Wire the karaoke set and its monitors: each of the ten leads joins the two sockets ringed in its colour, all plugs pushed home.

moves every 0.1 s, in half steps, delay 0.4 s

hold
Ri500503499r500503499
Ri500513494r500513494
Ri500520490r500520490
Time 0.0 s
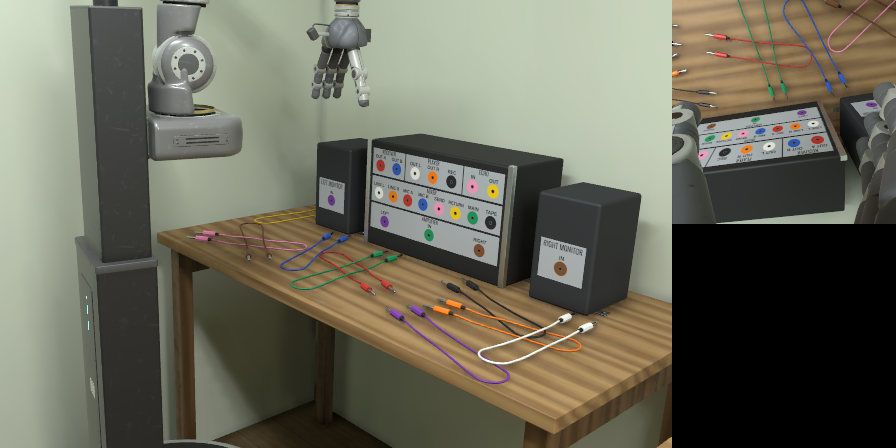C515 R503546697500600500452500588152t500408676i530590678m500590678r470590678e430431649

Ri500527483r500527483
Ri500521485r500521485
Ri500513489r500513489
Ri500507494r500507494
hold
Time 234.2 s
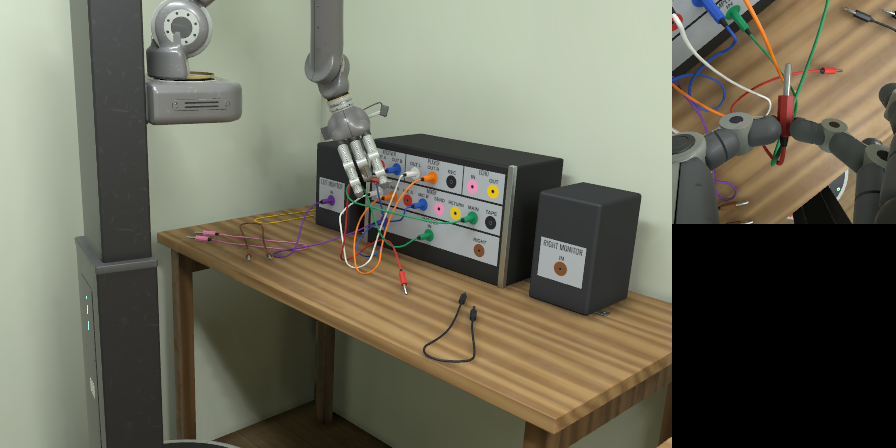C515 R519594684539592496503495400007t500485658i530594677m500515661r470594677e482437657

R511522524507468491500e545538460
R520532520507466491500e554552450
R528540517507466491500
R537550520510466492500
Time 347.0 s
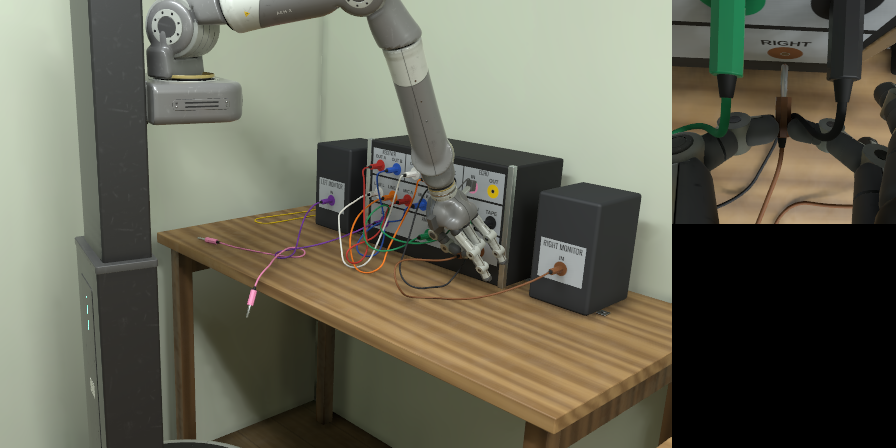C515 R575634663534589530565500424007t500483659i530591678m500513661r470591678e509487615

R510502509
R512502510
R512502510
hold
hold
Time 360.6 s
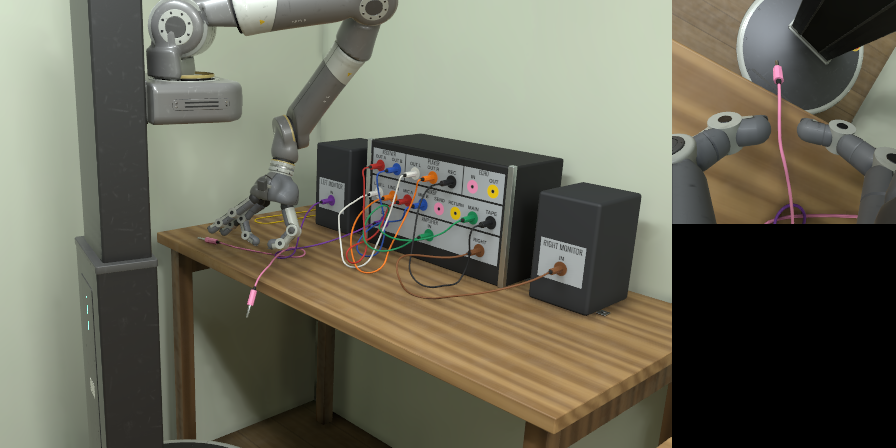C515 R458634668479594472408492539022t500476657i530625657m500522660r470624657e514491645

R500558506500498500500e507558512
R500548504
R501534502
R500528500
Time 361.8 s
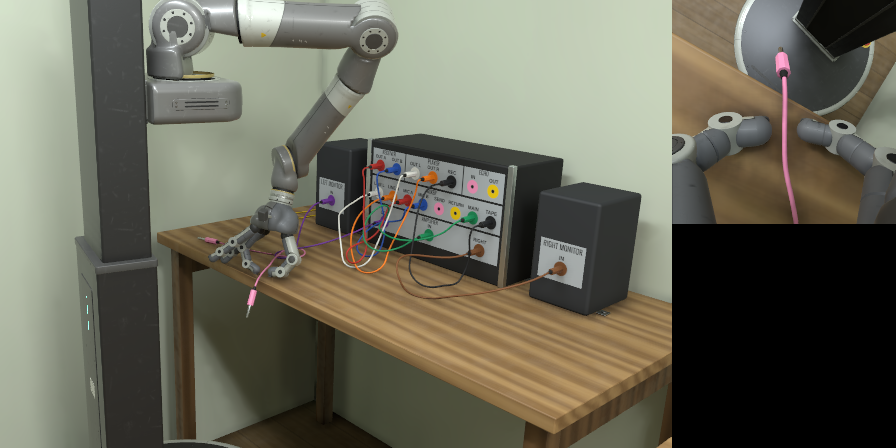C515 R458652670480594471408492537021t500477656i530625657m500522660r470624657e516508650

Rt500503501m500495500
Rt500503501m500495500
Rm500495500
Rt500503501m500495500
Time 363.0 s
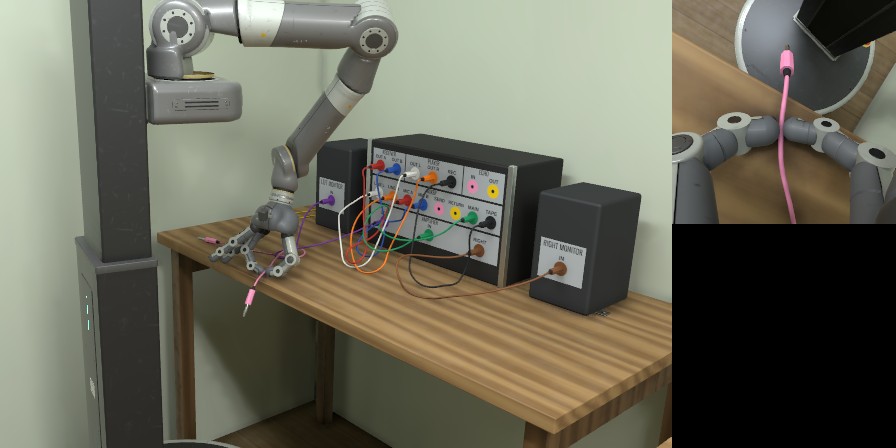C515 R458652670480594471408492537001t500484657i530625657m500508661r470624657e516508650

Rt500519488i500491507m500469475r500492506
Ri500492506r500492506
Rt500516491i500492506m500475481r500492506
Rt500517490i500492505m500472478r500492505
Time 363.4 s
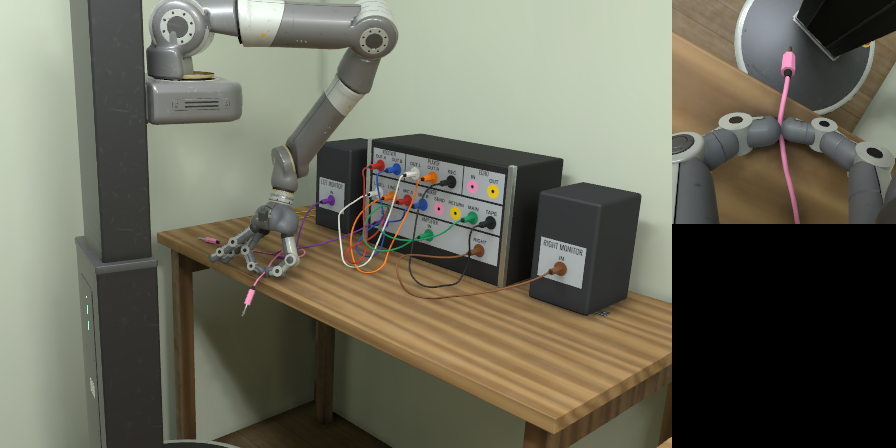C515 R458652670480594471408492537000t500485656i530623658m500506660r470622658e516508650

Ri500492505r500492505
Rt500518489i500492505r500492505
Ri500492505
Ri500492505r500493505
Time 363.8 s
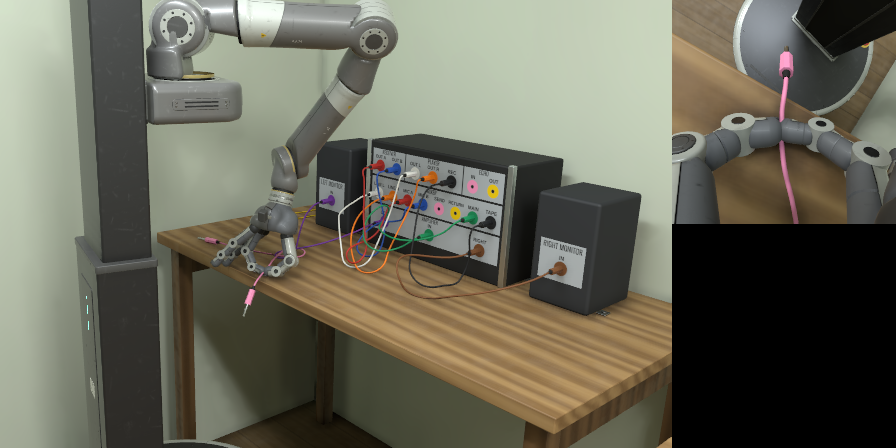C515 R458652670479594472408491537000t500487656i530611668m500504659r470616663e516508650

Ri500494503
Rr500493505
Rr500492505
R503500501i500498501
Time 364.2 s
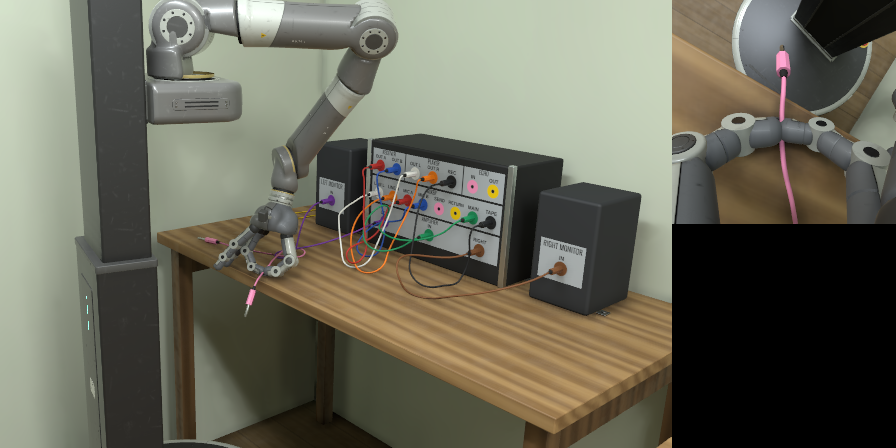C515 R458652670479594472407490537000t500487656i530602673m500504659r470615664e516508650

R503484503i500497501
R505466507496504495500m500471477r500492505
R504452511496506495500t500517490i500498501m500472479r500494504e499462496
R503448514499506496500t500514492i500496501m500476483r500493504
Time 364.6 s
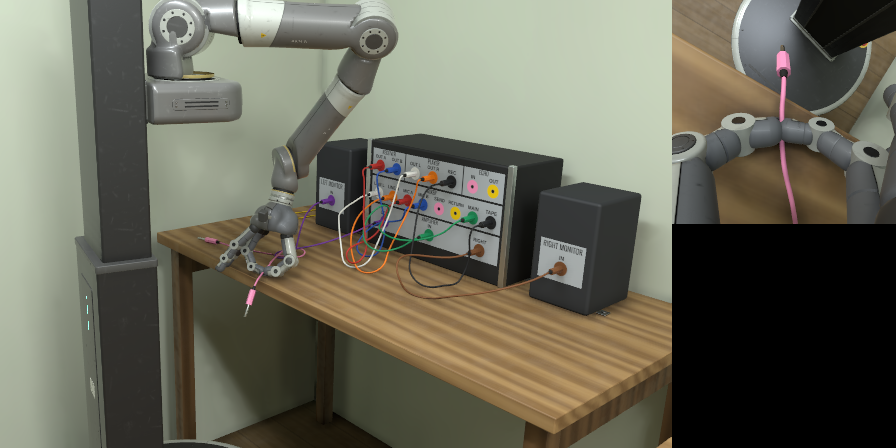C515 R458652670479594472407490537000t500487656i530598675m500504659r470614665e516508650

R504446518499510496500t500511494i500494502m500481487r500492504
R505446524499516496500t500511494i500497501m500481487r500493504
R505448537499520498500t500513493i500501500m500478485r500495503
R504450545499524498500t500515491i500503499m500476482r500496502
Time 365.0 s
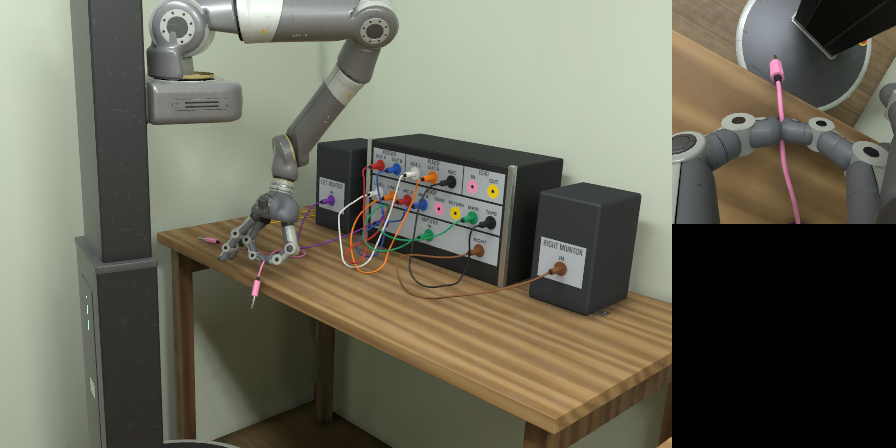C515 R459644672481594471408493539000t500487656i530595677m500504659r470605670e516502650

R506450551499528496500t500517490m500473479r500496502e496476489
R505452554499532496500t500519488i500502499m500470476e497478486
R507452553500532496500e495480487
R506454555500530496500
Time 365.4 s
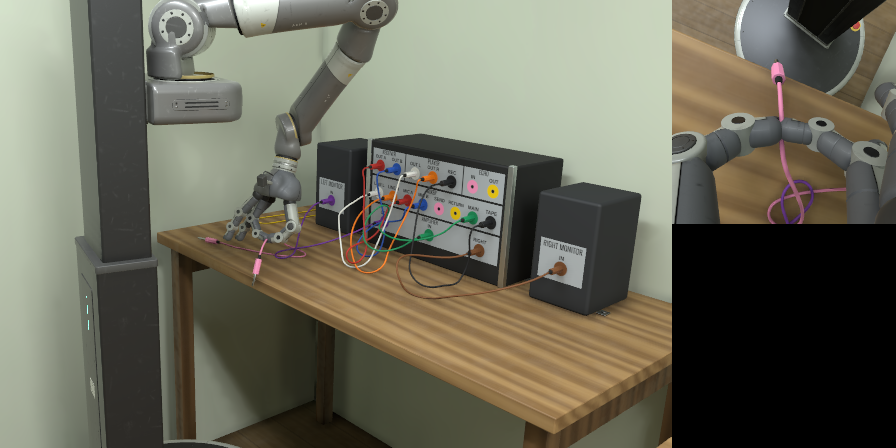C515 R460631680479594474416496553000t500487656i530592677m500504659r470597675e514491647

R504456552499530498500
R505460547499526498500
R504476528499516498500
R501492508
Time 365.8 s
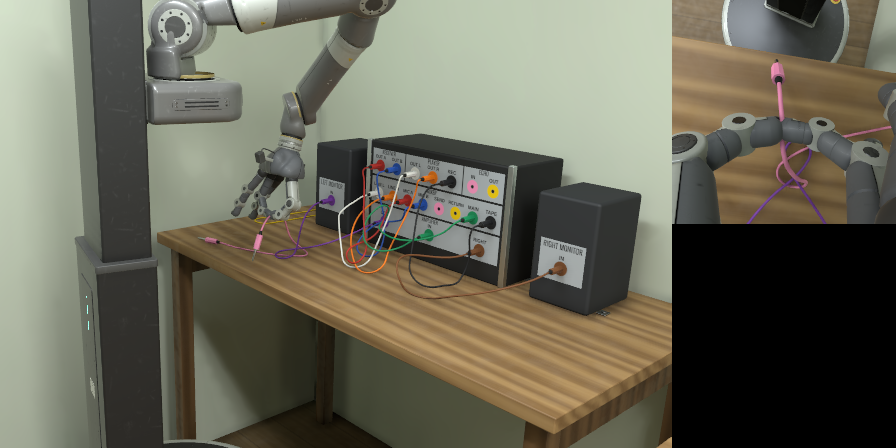C515 R461620692477595479431499572000t500488656i530594677m500505659r470594676e513486645

hold
hold
hold
hold
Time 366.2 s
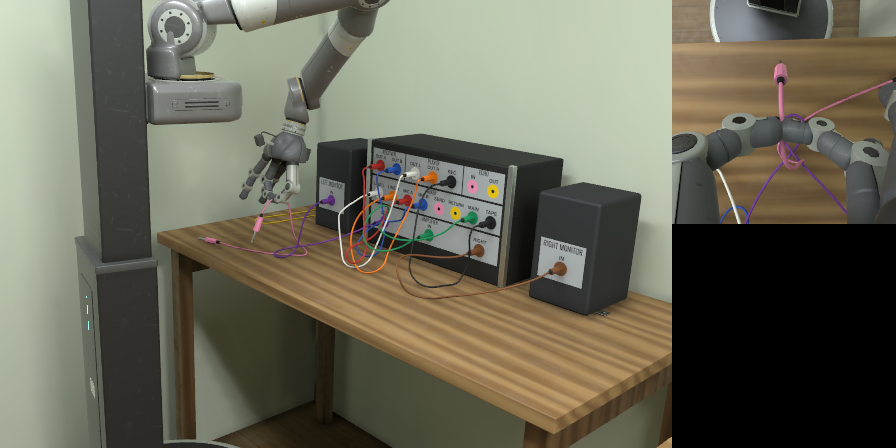C515 R462614699476595481441501581000t500488656i530594676m500505659r470594676e513483645

hold
hold
hold
hold
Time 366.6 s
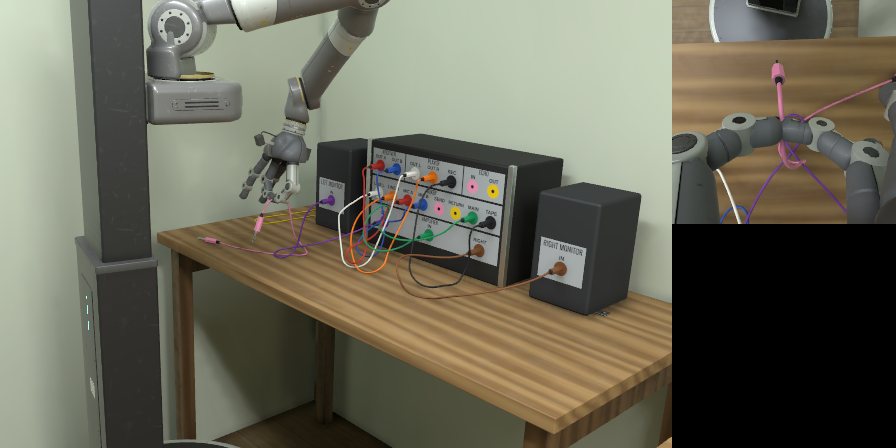C515 R462614699475595482441500581000t500488656i530594676m500505659r470594676e512483645

hold
hold
R485496523500514500500
R470492545500526500500e506520515
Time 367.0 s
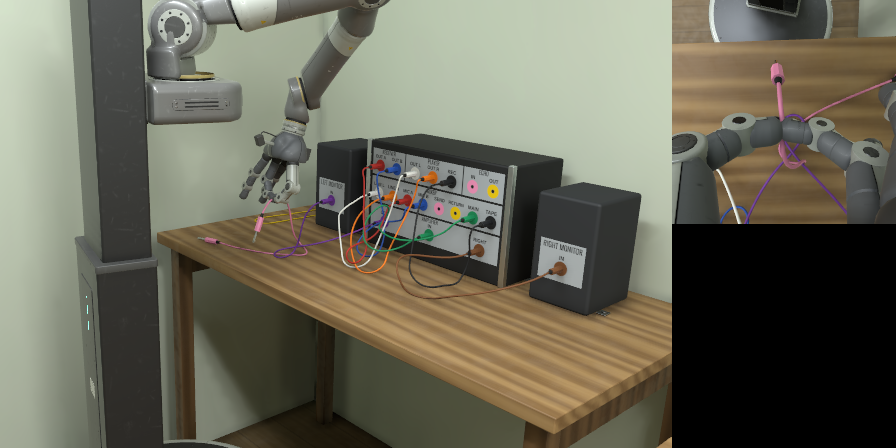C515 R462614699475595482441500580000t500488656i530594676m500505659r470594676e512483645

R463490556500530500500
R462488559500534500500
R460488560501536502500
R459488560503534501500e503522525
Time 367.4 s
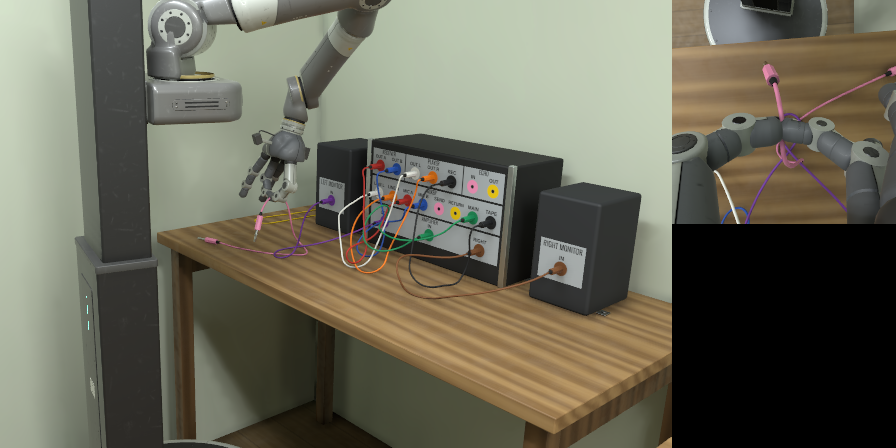C515 R458613704474595484449500586000t500488656i530594676m500505659r470594676e513485647

R459486560502534499500e500522530
R459486560500536500500
R459486562501536502500
R457484563503534501500
